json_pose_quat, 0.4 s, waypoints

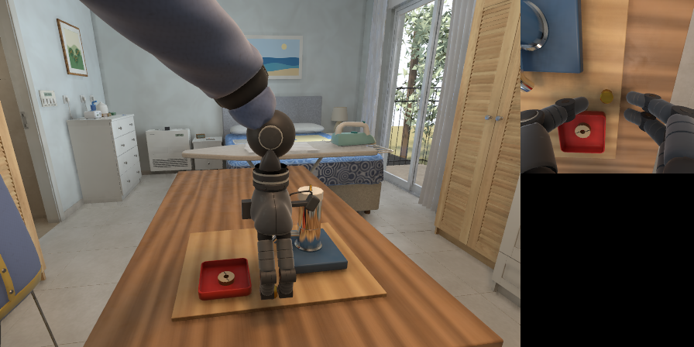R 737 -42 872, 0 0 -100, 6 -100 0, 58, tips 0 -42 167, 15 40 168, -15 39 168. Base. Camera 699 -468 1197, 5 96 -28, 100 -5 -1
{"arm": {"position": [0.737, -0.042, 0.872], "rotation": [0.002, -1.000, -0.030, 0.001], "gripper": 0.058, "thumb": [0.000, -0.042, 0.167], "index": [0.015, 0.040, 0.168], "middle": [-0.015, 0.039, 0.168]}, "base": [0.000, 0.000, 0.000]}

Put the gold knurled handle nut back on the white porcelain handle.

{"arm": {"position": [0.737, -0.041, 0.835], "gripper": 0.035, "thumb": [0.000, -0.030, 0.158], "index": [0.015, 0.029, 0.161], "middle": [-0.015, 0.028, 0.160]}}
